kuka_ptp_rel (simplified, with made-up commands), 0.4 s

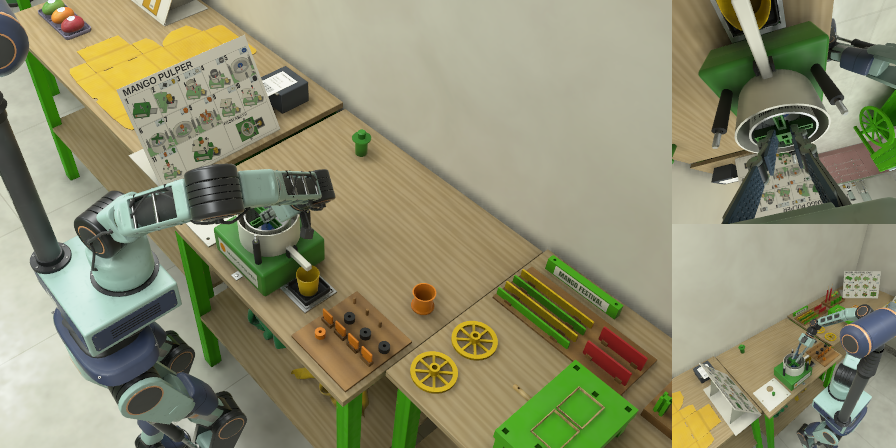R joints 73 50 59 116 -6 50 74, 413 -18 955, -1 64 -76, -100 -1 1, 24. Torso joints 383. Base. Camera -288 -1111 2264, 44 53 -72, 77 -64 0

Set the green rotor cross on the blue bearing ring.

PTP_REL {A1 -1.00, A2 2.98, A3 -1.80, A4 0.16, A5 -2.57, A6 -2.42, A7 0.19}
GRIP(0.0)
